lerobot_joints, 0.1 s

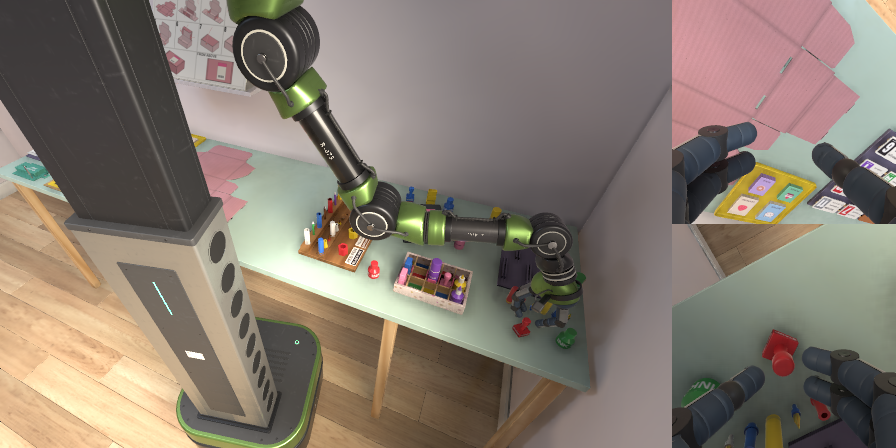R joints 96 25 74 -17 -68 -149, 0 -797 74, 5 7 -100, 57 82 9, 27, tips 0 -22 146, 12 21 146, -12 21 147. L joints 18 -8 131 -50 -101 -108, 378 428 194, 17 23 -96, -28 94 17, 39, tips 0 29 145, 12 -27 146, -12 -27 146. Torso joints 651. Base. Camera -541 -443 792, 73 15 -67, 19 -98 -1
{"right_j1.pos": 95.6, "right_j2.pos": 24.8, "right_j3.pos": 73.9, "right_j4.pos": -17.3, "right_j5.pos": -68.3, "right_j6.pos": -148.6, "right_grip.pos": 21, "right_thumb_x.pos": 0.0, "right_thumb_y.pos": -22.5, "right_thumb_z.pos": 145.5, "right_index_x.pos": 11.5, "right_index_y.pos": 21.3, "right_index_z.pos": 146.3, "right_middle_x.pos": -11.5, "right_middle_y.pos": 21.1, "right_middle_z.pos": 146.7, "left_j1.pos": 18.1, "left_j2.pos": -7.6, "left_j3.pos": 131.4, "left_j4.pos": -50.3, "left_j5.pos": -100.7, "left_j6.pos": -108.3, "left_grip.pos": 31, "left_thumb_x.pos": 0.0, "left_thumb_y.pos": 28.7, "left_thumb_z.pos": 145.2, "left_index_x.pos": 11.5, "left_index_y.pos": -27.4, "left_index_z.pos": 146.1, "left_middle_x.pos": -11.5, "left_middle_y.pos": -27.4, "left_middle_z.pos": 146.1, "t1.pos": 651.5, "forward.pos": 0.0, "left.pos": 0.0, "turn_left.pos": 0.0}

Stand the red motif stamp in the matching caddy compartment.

{"right_j1.pos": 95.6, "right_j2.pos": 24.8, "right_j3.pos": 73.0, "right_j4.pos": -17.4, "right_j5.pos": -67.4, "right_j6.pos": -148.4, "right_grip.pos": 21, "right_thumb_x.pos": 0.0, "right_thumb_y.pos": -22.1, "right_thumb_z.pos": 145.6, "right_index_x.pos": 11.5, "right_index_y.pos": 21.0, "right_index_z.pos": 146.6, "right_middle_x.pos": -11.5, "right_middle_y.pos": 21.0, "right_middle_z.pos": 146.7, "left_j1.pos": 18.0, "left_j2.pos": -7.6, "left_j3.pos": 131.5, "left_j4.pos": -50.3, "left_j5.pos": -100.8, "left_j6.pos": -108.3, "left_grip.pos": 31, "left_thumb_x.pos": 0.0, "left_thumb_y.pos": 29.0, "left_thumb_z.pos": 145.3, "left_index_x.pos": 11.5, "left_index_y.pos": -27.8, "left_index_z.pos": 146.2, "left_middle_x.pos": -11.5, "left_middle_y.pos": -27.8, "left_middle_z.pos": 146.2, "t1.pos": 651.4, "forward.pos": -0.1, "left.pos": 0.0, "turn_left.pos": 0.0}
